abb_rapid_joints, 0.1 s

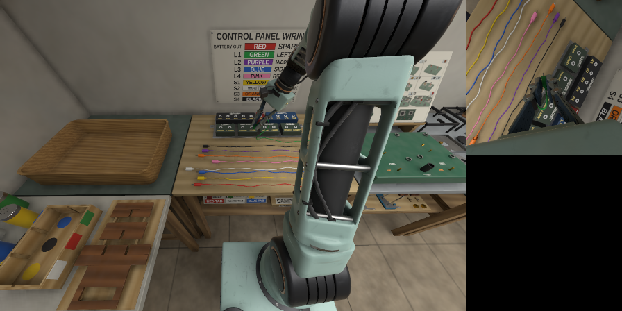R joints -6 22 -18 97 32 64 17, 541 27 140, 11 36 -93, 66 67 34, 12. Torso joints 292. Base. Camera -3 134 564, 65 0 -76, -1 -100 0
MoveAbsJ [-5.8,21.6,-18.1,96.8,31.9,63.8,17.2], vmax, fine, tool0;
g_MoveTo 11.7;
Set_torso [291.9];
Set_base [0.0,0.0,0.0];

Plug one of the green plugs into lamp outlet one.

MoveAbsJ [-5.0,21.8,-18.5,94.5,28.5,61.1,11.6], vmax, fine, tool0;
g_MoveTo 0.0;
